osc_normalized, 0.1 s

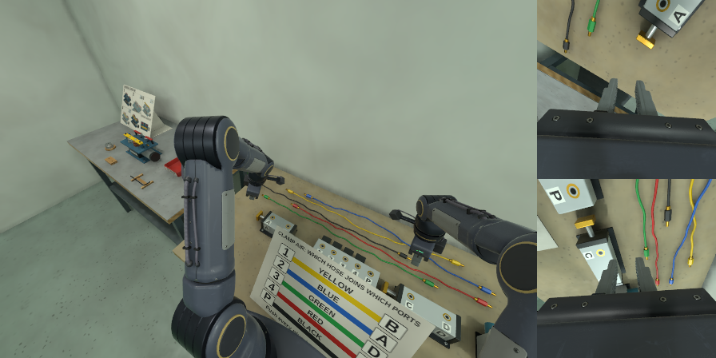R 566 -154 173, 4 -22 -97, 99 -11 6, 26. L 483 445 170, 13 31 -94, -89 -38 -25, 26. Base. Camera 42 50 795, 60 43 -68, 58 -81 0

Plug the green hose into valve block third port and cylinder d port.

[0.044, -0.033, -0.064, -0.070, 0.016, 0.023, 0.52, 0.099, -0.014, -0.072, 0.061, 0.071, -0.080, 0.53, 0.000, 0.000, 0.000]
